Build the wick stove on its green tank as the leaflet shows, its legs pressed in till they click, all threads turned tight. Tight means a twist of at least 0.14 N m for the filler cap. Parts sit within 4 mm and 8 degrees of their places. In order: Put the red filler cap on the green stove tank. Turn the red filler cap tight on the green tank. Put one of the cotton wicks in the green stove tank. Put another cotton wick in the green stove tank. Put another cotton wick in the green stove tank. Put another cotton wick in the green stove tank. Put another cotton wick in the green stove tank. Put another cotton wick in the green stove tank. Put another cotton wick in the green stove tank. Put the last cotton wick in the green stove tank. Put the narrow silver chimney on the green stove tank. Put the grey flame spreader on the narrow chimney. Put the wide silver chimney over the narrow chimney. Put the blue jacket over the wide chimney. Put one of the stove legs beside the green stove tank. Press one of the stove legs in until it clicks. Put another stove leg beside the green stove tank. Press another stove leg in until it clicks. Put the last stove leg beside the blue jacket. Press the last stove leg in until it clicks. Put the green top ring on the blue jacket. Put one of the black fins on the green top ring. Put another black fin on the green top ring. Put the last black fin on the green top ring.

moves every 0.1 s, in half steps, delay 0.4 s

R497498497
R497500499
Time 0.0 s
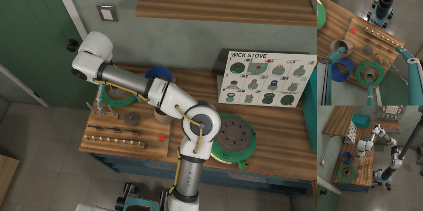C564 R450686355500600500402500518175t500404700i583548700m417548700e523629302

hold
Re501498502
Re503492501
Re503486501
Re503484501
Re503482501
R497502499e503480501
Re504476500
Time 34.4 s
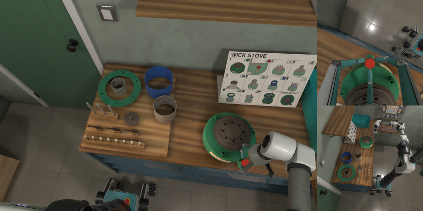C564 R590737294500600500400500503039t500475699i523513699m478513700e559644212

R497496499502344499500
R497496497502344499500e501500502
R497496499502342499500
R497498497500342500500e500506504
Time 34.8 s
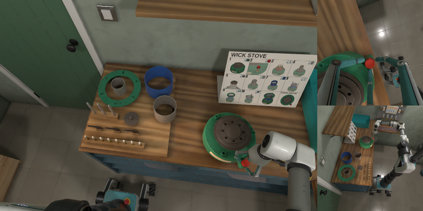C564 R590737294500600500430499429039t500474699i523513699m477513700e559644212

R497496497500342500500
R497496499500342500500
R497496497500342500500
R497496499500342500500e501502506
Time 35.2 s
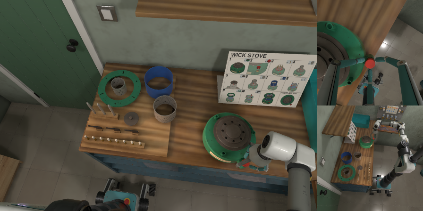C564 R590737294500600500504500400039t500474699i523513699m477513700e559644212

R497496499500342500500
R497498499500342500500
R497498497500342500500
R497498497500344500500e501498502
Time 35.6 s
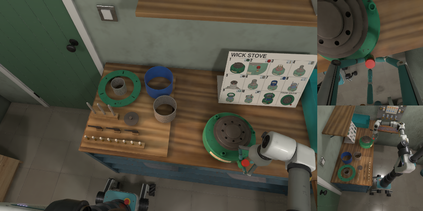C564 R590737294500600500576500435039t500474699i523513699m477513700e559643212

R497496497500346500500
R497496497500366500500
R497496499500392500500
R497496499500428500500
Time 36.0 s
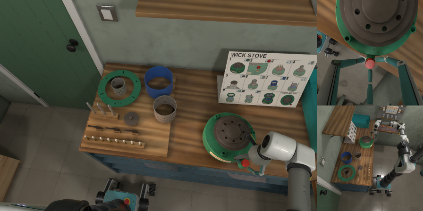C564 R590737294500600500599500511039t500474699i523513699m477513700e559643212

hold
R497496499
hold
hold
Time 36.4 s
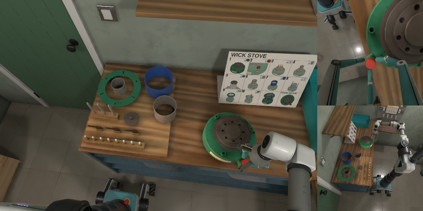C564 R589737294500600500574500567039t500474699i523513699m477513700e559643212

hold
R497500499500502500500t500502500i497499500m503498500
R497500499500506500500t500507500i493496500m508496500
R497500499500510500500t500511500i490495500m510495500
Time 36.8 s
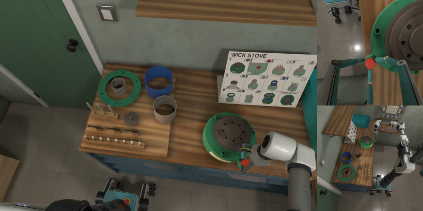C564 R590737294500600500569500572039t500474699i523513699m478513700e559643212

R497500499500514500500i496498500m505497500e499504503
R497498497500526500500t500500499m504498499
R497498499500542500500t500504498i492495497m509494496
R497498499500576500500t500508497i486492495m514491494
R497498499500610500500t500510497i484492494m515490494e500504504
R497496497500634500500t500510497i485494495m514490495
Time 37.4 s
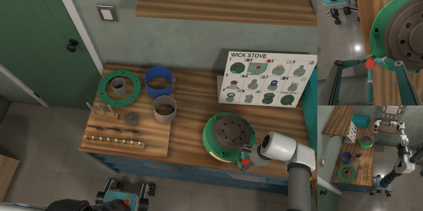C564 R590738294500600500573500569028t500480700i518510700m482511701e559643212

R497496497500646500500t500508498i487495496m511492496
R497496497500652500500t500506499i489497497m509493497
R495496498500654500500e501502506
R495496498500654500500t500507498
